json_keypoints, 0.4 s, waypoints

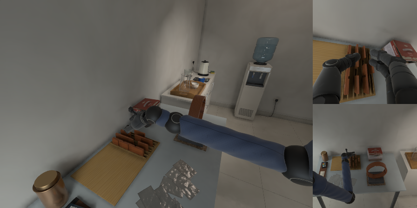R 734 -792 196, 59 -54 -60, -44 -84 33, 25, tips 0 -24 177, 15 23 178, -15 23 178. Base. Camera 509 -146 657, 11 -89 -45, -99 -12 0
{"arm": {"points": [662.9, -726.6, 267.6, 743.5, -773.2, 188.7, 723.9, -810.5, 203.3], "thumb": [0.0, -24.2, 176.7], "index": [15.2, 22.9, 178.3], "middle": [-15.2, 23.0, 177.8]}, "base": [0.0, 0.0, 0.000]}

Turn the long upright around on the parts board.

{"arm": {"points": [701.2, -702.9, 163.4, 778.8, -755.0, 85.0, 753.4, -789.7, 95.3], "thumb": [0.0, -24.4, 176.8], "index": [15.2, 23.5, 178.3], "middle": [-15.2, 23.2, 177.8]}, "base": [0.1, 0.0, 0.000]}
